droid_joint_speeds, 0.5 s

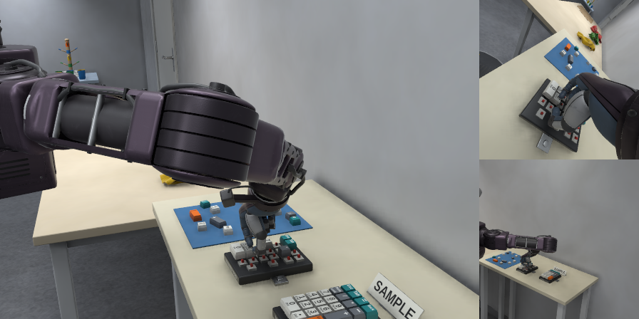R joints 94 72 -117 116 105 -42 -44, 392 -213 33, -2 -7 -100, 25 96 -7, 12, tips 14 23 90, 14 57 92, 5 37 55, -9 35 48, -18 35 44. Torso joints 671. Base. Camera -20 -859 428, 50 82 -29, 85 -53 -4

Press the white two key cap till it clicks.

[-0.07, -0.02, 0.00, -0.05, 0.01, 0.04, -0.06, 0.86, 0.000, 0.000, 0.000, 0.000, 0.000, 0.000, 0.000, 0.001, 0.006, 0.000, 0.001, 0.008, 0.003, -0.004, 0.008, 0.000, 0.000, 0.000, 0.000]
